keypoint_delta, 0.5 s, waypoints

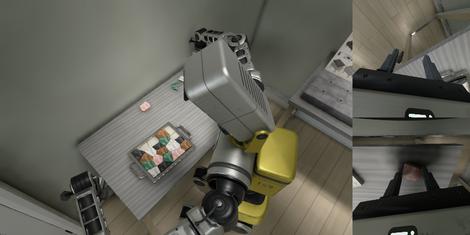R 143 942 1079, 1 100 0, 52 0 85, 49. L -285 884 227, 1 100 0, 3 0 100, 59. Base. Camera 1766, 0 82 58, 100 0 0

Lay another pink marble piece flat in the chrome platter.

R485458443527500498469501498 L500500500
